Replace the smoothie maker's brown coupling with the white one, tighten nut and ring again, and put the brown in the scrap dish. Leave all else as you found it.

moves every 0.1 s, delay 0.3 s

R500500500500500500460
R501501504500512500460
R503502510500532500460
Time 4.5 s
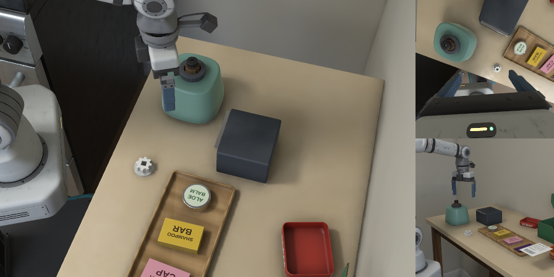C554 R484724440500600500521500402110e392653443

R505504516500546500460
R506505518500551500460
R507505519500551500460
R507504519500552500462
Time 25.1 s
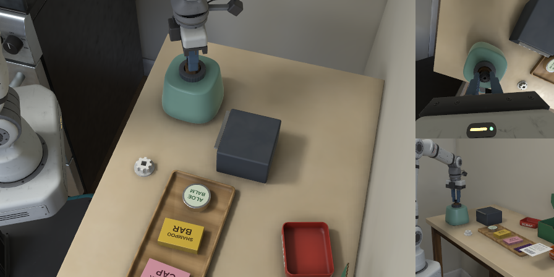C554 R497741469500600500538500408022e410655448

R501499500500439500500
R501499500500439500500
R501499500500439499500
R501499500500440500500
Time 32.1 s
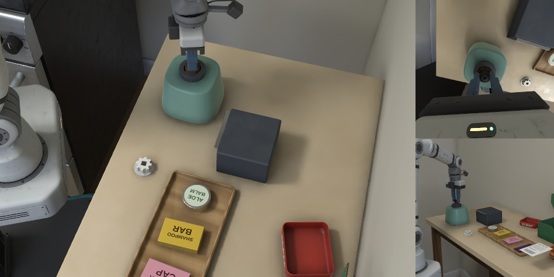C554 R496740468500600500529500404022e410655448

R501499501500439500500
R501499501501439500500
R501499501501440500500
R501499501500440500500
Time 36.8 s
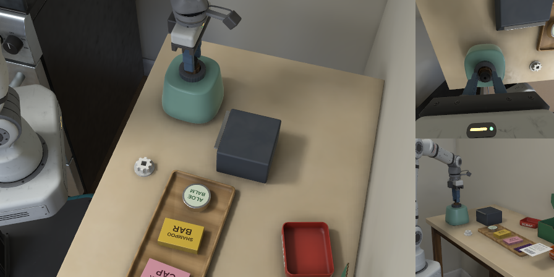C554 R497740468500600500451500413032e409655448

R499500500500560500500
R499499500501560500500
R500500500500548500500
R500500500500526500500
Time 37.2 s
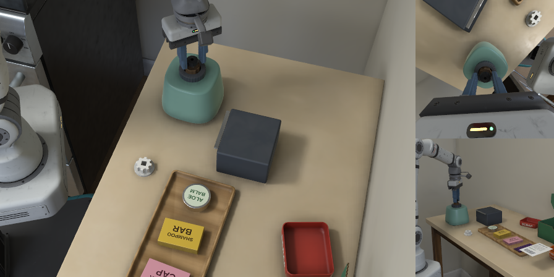C554 R497740468500600500402500478032e410655448

hold
hold
hold
R500500500500500500467
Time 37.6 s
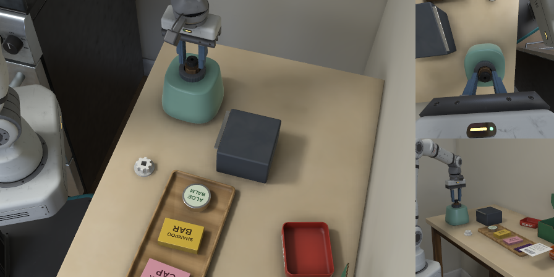C554 R497740469500600500405500532032e410655448

hold
hold
hold
hold
hold
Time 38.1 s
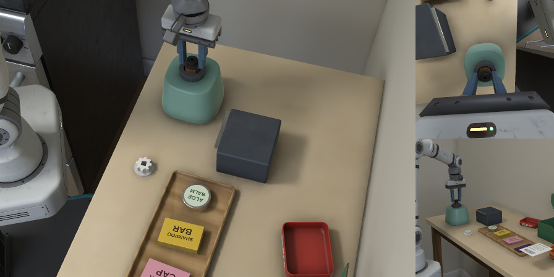C554 R497740469500600500405500532024e410655448

R500499499500487500500
R500499499500465500500
R500499499500447500500
R500499499500440500500
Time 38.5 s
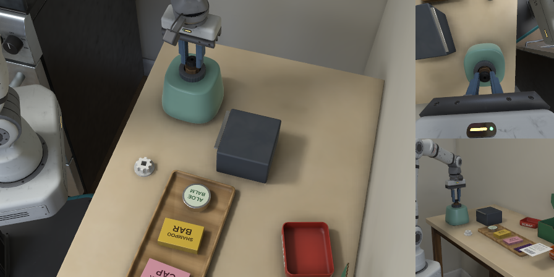C554 R497740469500600500405500531023e410655448

R501499499500439500500
R501499499500439499500
R501499500500439499500
R501499500500439500500
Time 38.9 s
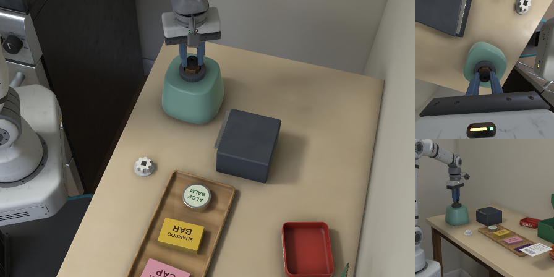C554 R497740469500600500408500462023e410655448

R501499500500439500500
R501499500500440499500
R501499500500440499500
R501499500500439499500
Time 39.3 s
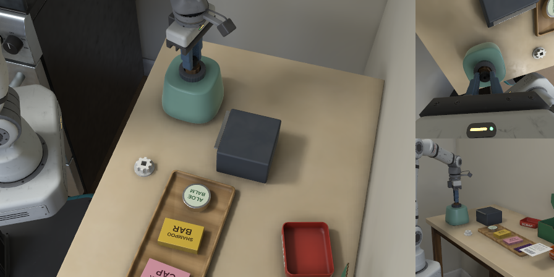C554 R496740469500600500467500406023e410655448

R501499500500439500500
R501499500500439499500
R501499500500440499500
R501499500500440500500
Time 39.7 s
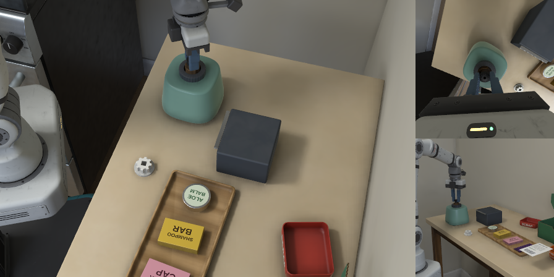C554 R496740468500600500548500412023e410655448

R501499500500440500500
R501499500500439499500
R501499500500439499500
R500499500500439500500
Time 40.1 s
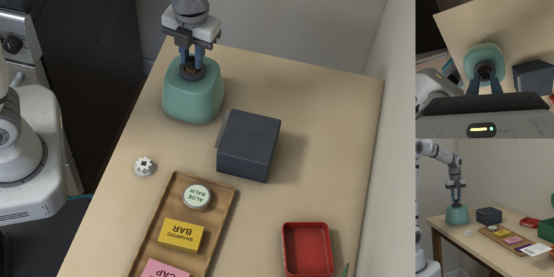C554 R497740468500600500597500476023e410655448

R500498500500440500500
R500498500500440500500
R500498500500440500500
R500498500500439500500
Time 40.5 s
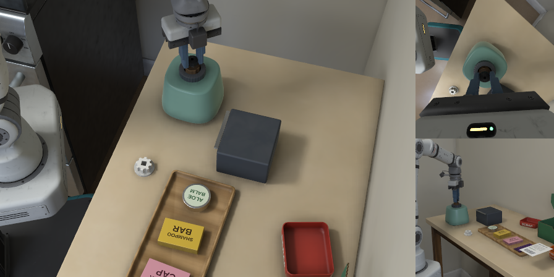C554 R497740468499600500582501557023e410655448

R500499500501452500500
R500500500501474500500
R500500500
hold
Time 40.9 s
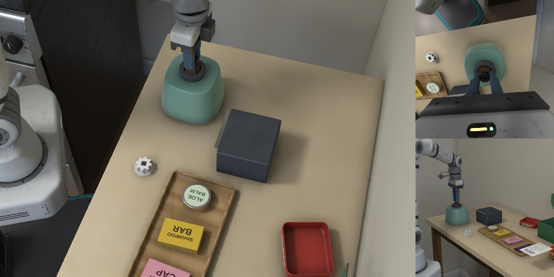C554 R497739468500600499514501599023e410655448

hold
R499493500500505500500
R501486501500512500500
R507482504500526500500
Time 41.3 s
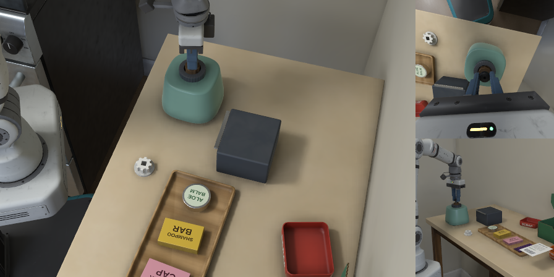C554 R497739469500600500501500600023e410655448

R515484508500540500500
R526490514500548500500
R533495518500549500500
R538502521500549500500
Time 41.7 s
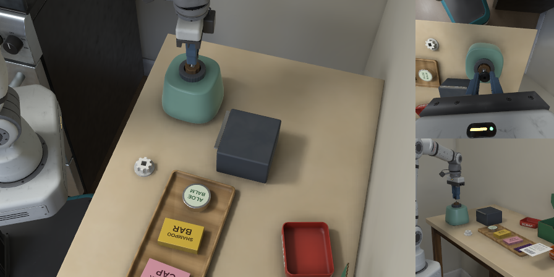C554 R498734470500600500525500597023e411655448

R538507521500550500500
R536514520500550500500
R534520518500550500500
R529527516500550500500
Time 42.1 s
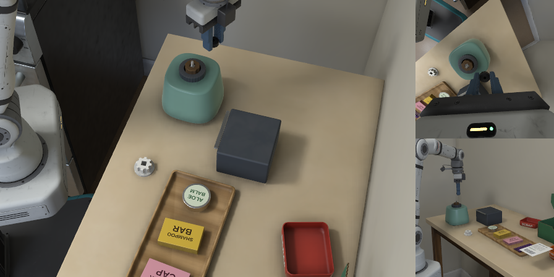C554 R512733477500600500581500559023e425659453

R524533513500550500500
R519537510501550499500
R514540508501550499500
R510542506500550500500
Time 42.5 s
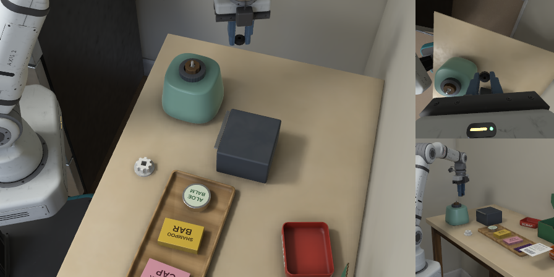C554 R524742484499600500600501494023e438666458

R506542504500549500500
R504540502500548500500
R501534500500544500500
R501524500500529500500
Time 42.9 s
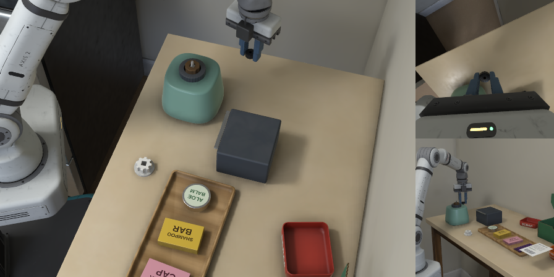C554 R530758487500600500573500431023e446671461

R500515500
R500506500
R500502500
hold
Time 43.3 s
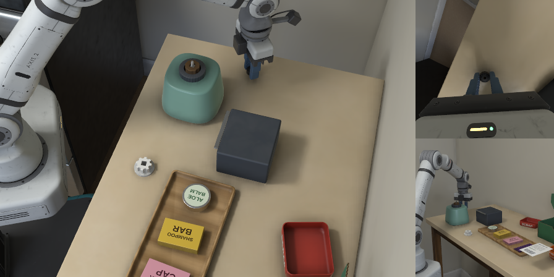C554 R531771487500600500531500405023e450674462

hold
R500500500500500500510
R500500500500500500509
hold
hold
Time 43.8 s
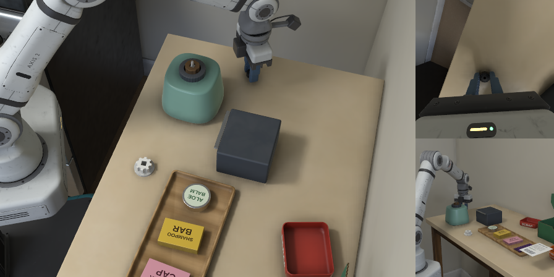C554 R531772488500600500531500405023e450674462

hold
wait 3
R500490500500506500540
R500479500500515500500
R499468499500530500500
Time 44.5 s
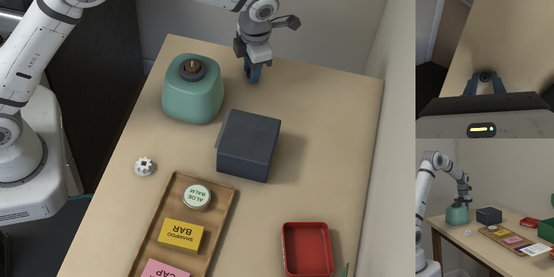C554 R531772488500600500531500405032e450674462

R497464498500542500500
R495461497500549500500
R493460496500551500500
R489461495500552500500
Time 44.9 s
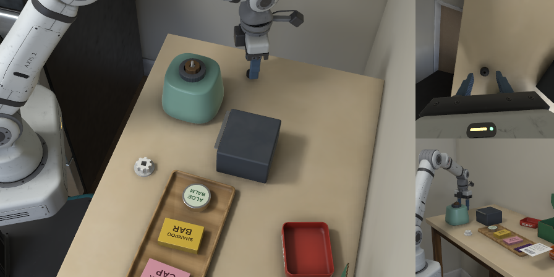C554 R530761487500600500494500400060e446671461

R486463493500552500500
R481467490500551500500
R477471487500551500500
R472476485501551500500
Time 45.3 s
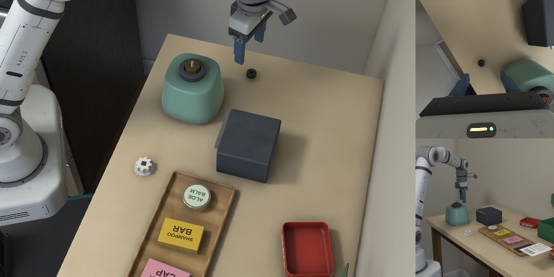C554 R526746485500600500430500428072e439666458

R469481483501552501500
R467487481500552501500
R466493481500551501500
R464497481500551500500
